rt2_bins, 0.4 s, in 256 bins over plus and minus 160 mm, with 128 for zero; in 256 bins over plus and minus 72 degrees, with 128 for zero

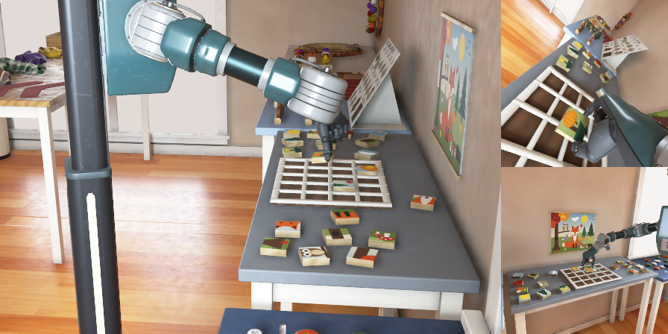R 531 55 76, 9 -4 -100, 48 88 1, 32, tips 15 14 124, 15 79 125, 6 45 63, -10 42 56, -22 41 51. Base. Camera -128 -1526 589, 26 92 -31, 96 -27 0

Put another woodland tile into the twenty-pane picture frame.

0 99 72 117 126 125 137 210 128 128 128 128 128 128 128 128 128 128 129 128 128 128 128 128 128 128
